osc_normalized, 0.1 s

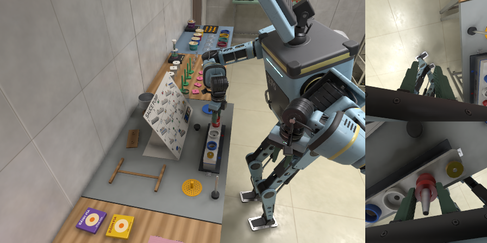R 372 -36 126, -1 1 -100, -60 -80 0, 37. L 254 403 278, 0 0 -100, 72 -70 0, 29. Base. Camera 630 904 916, -7 -76 -64, -99 11 -3

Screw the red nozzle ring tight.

[0.000, 0.000, 0.000, 0.000, 0.000, 0.000, 0.45, 0.000, 0.000, 0.000, 0.000, 0.000, 0.000, 0.47, 0.000, 0.000, 0.000]
